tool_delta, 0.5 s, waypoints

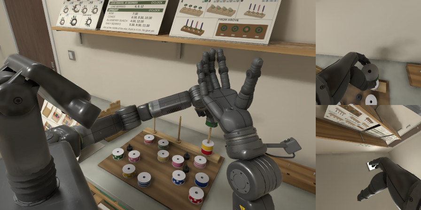R 148 72 361, -10 -99 2, -27 5 96, 96, tips 15 -12 123, 21 106 124, 4 106 125, -13 107 122, -28 104 102. L 275 460 795, 44 90 -2, -5 0 -100, 53, tips 15 -11 124, 23 -80 126, 6 -79 126, -10 -43 56, -22 -42 51. Base. Camera 692, 1 43 90, 100 -2 0

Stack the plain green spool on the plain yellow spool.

R500500500500500500500t500500500i500500500r500500500l500500500 L489500524501500501485t500486499i499506500m500507499r500500500l500500500
